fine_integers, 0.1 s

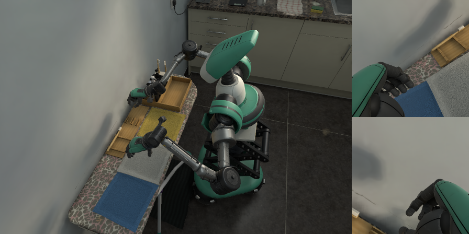R 625 118 918, 38 16 -91, 92 6 39, 9, tips 15 29 124, 16 64 125, 6 43 75, -10 40 66, -21 39 60. L 401 464 1016, 1 0 -100, -100 0 -1, 59, tips 15 -10 124, 21 -84 125, 4 -84 125, -12 -84 122, -28 -86 109. Base. Camera 48 923 1903, 23 -61 -76, -95 -30 -5
62494,11812,91829,19605,21505,5698,909,1485,2949,12449,1552,6380,12509,638,4335,7468,-960,3964,6571,-2123,3877,5974,40080,46410,101582,-22143,22208,-114,5916,1506,-974,12442,2103,-8393,12529,369,-8388,12537,-1237,-8425,12158,-2770,-8643,10937,0,0,0

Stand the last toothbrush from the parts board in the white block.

64782,15551,89429,19778,21695,7032,921,1503,3004,12477,1551,6346,12598,634,4326,7467,-965,3964,6570,-2144,3889,5919,40062,46416,101595,-22146,22217,-123,5956,1512,-1027,12441,2096,-8329,12530,371,-8406,12540,-1234,-8443,12159,-2761,-8641,10938,3,-15,2
